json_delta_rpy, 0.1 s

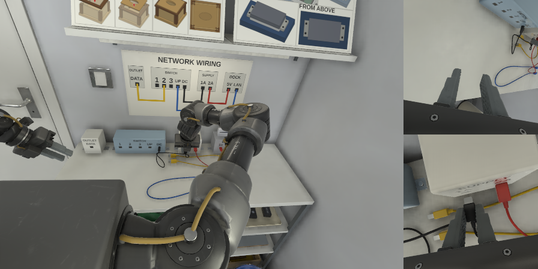R 665 -301 53, 40 0 -92, 0 -100 0, 16. L 505 141 159, 28 -55 -78, 0 -82 58, 31. Base. Camera -46 -238 654, 81 -15 -57, -11 -99 11

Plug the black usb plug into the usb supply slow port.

{"right": {"position": {"x": 3.3, "y": 0.0, "z": -0.4}, "grip": 0.00}}
